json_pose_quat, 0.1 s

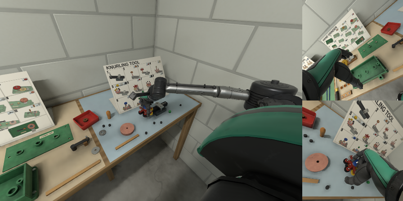R 475 -324 948, -1 0 -100, 97 -23 -1, 39, tips 15 7 124, 18 79 126, 6 44 74, -10 40 66, -21 39 60. L 439 265 1102, 0 0 -100, -100 0 0, 96, tips 15 12 123, 21 -106 124, 4 -106 125, -13 -107 122, -28 -104 102. Base. Head -38 34. Camera 101 -53 1367, 61 -51 -61, -61 -79 4
{"right": {"position": [0.475, -0.324, 0.948], "rotation": [0.003, -0.784, -0.620, 0.002], "gripper": 0.039, "thumb": [0.015, 0.007, 0.124], "index": [0.018, 0.079, 0.126], "middle": [0.006, 0.044, 0.074], "ring": [-0.010, 0.040, 0.066], "little": [-0.021, 0.039, 0.060]}, "left": {"position": [0.439, 0.265, 1.102], "rotation": [0.001, 0.707, -0.707, 0.000], "gripper": 0.096, "thumb": [0.015, 0.012, 0.123], "index": [0.021, -0.106, 0.124], "middle": [0.004, -0.106, 0.125], "ring": [-0.013, -0.107, 0.122], "little": [-0.028, -0.104, 0.102]}, "base": [0.000, 0.000, 0.000], "head": [-0.657, 0.598]}

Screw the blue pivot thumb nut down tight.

{"right": {"position": [0.492, -0.344, 0.948], "rotation": [0.001, -0.787, -0.616, 0.002], "gripper": 0.045, "index": [0.015, 0.091, 0.125], "middle": [0.006, 0.043, 0.073], "ring": [-0.010, 0.041, 0.065]}, "left": {"position": [0.439, 0.264, 1.102]}, "base": [0.000, 0.000, -0.001], "head": [-0.654, 0.597]}
